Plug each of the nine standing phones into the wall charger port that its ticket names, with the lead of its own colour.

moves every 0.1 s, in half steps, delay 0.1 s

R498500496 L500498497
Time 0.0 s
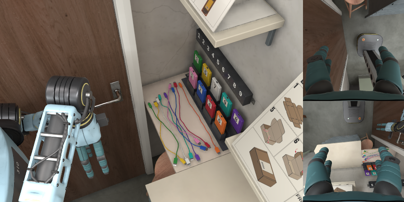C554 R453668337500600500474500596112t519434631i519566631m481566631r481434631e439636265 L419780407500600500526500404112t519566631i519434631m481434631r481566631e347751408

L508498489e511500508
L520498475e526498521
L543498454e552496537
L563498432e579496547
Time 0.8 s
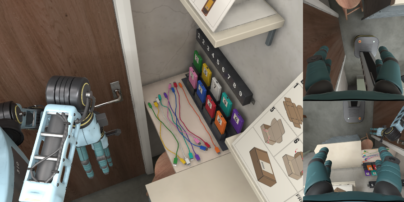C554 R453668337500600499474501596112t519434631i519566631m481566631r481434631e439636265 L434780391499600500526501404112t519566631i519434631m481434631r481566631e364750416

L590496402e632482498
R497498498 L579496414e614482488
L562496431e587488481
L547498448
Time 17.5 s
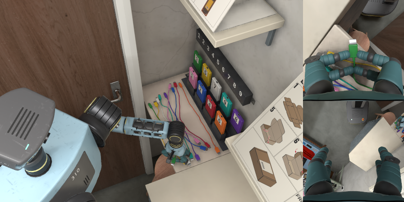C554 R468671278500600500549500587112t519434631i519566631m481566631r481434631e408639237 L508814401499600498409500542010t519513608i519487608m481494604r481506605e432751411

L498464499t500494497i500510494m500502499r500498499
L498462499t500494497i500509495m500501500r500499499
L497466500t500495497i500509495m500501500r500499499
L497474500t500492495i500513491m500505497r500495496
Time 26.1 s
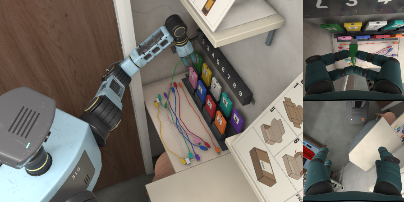C554 R468671279500600499549500587112t519434631i519566631m481566631r481434631e408639237 L526740479522597511531504405009t519511607i519486610m481495605r481505605e453721442

hold
hold
L497496498
hold
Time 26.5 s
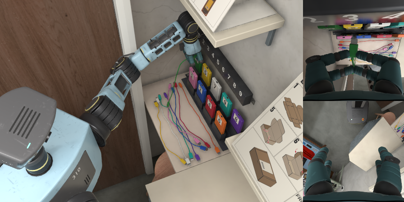C554 R468671278500600500549500587112t519434631i519566631m481566631r481434631e407639237 L529740480511599508531504405009t519511607i519486610m481495605r481505605e460716443

hold
L498498499
hold
hold
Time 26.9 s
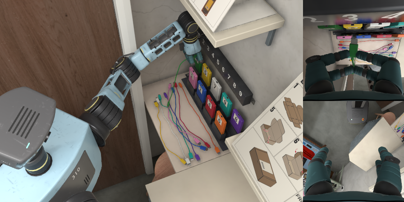C554 R468671278500600500549500587112t519434631i519566631m481566631r481434631e407639237 L529740480511599508531504405009t519511607i519486610m481495605r481505605e460716443

hold
hold
hold
hold
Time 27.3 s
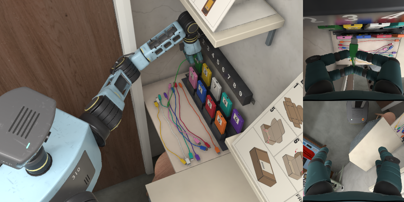C554 R468671278500600500549500587112t519434631i519566631m481566631r481434631e407639237 L529740480512599508531504405009t519511607i519486610m481495605r481505605e460716443

hold
hold
hold
hold
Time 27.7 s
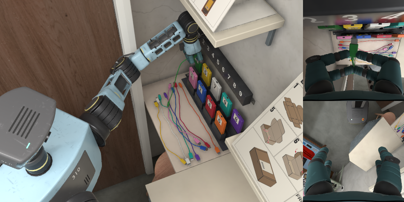C554 R468671278500600500549501587112t519434631i519566631m481566631r481434631e407639237 L529740480512599508531504405009t519511607i519486610m481495605r481505605e460716443

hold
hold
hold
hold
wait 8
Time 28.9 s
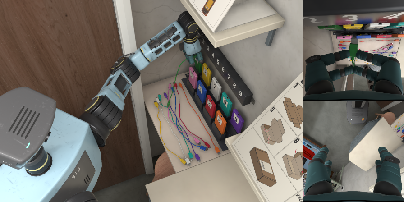C554 R468671278500600500549500587112t519434631i519566631m481566631r481434631e407639237 L529740480512599508531504405009t519511607i519486610m481495605r481505605e460716443

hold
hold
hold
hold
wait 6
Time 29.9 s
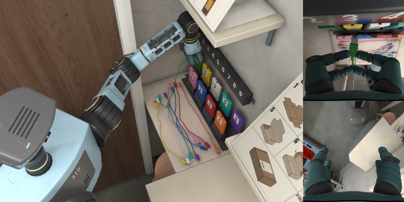C554 R468671278500600500549500587112t519434631i519566631m481566631r481434631e407639237 L529740480512599508531504405009t519511607i519486610m481495605r481505605e460716443

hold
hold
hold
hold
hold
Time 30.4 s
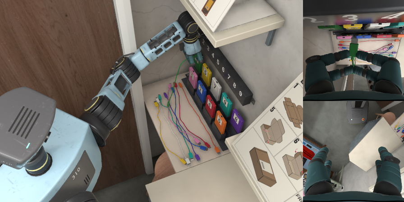C554 R468671278500600500549500587112t519434631i519566631m481566631r481434631e407639237 L529740480512599508531504405009t519511607i519486610m481494605r481505604e460716443

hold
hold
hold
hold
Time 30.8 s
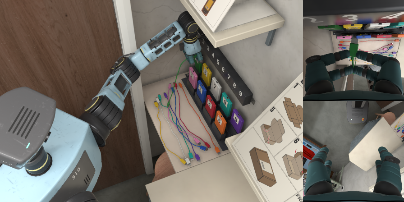C554 R468671278500600500549501587112t519434631i519566631m481566631r481434631e407639237 L529740480512599508531504405009t519511607i519486610m481494605r481505604e460716443

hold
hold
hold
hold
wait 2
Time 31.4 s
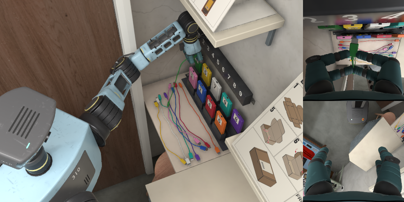C554 R468671278500600500549500587112t519434631i519566631m481566631r481434631e407639237 L529740480512599508531504405009t519512607i519486610m481494605r481505604e460716443

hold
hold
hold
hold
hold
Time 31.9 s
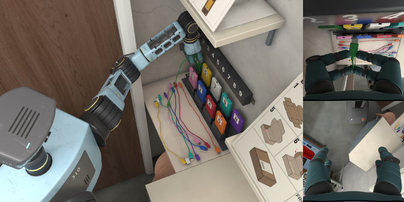C554 R468671278500600500549500587112t519434631i519566631m481566631r481434631e407639237 L529740480512599508531504405009t519512608i519486610m481494605r481505604e460716443

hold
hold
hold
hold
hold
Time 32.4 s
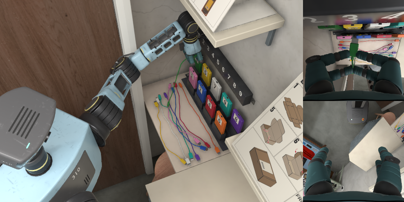C554 R468671278500600500549500587112t519434631i519566631m481566631r481434631e407639237 L529740480512599508531504405009t519512608i519486610m481494605r481505604e460716443

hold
L504498501505492496500
L512500501510484490500
L518500503512478487500
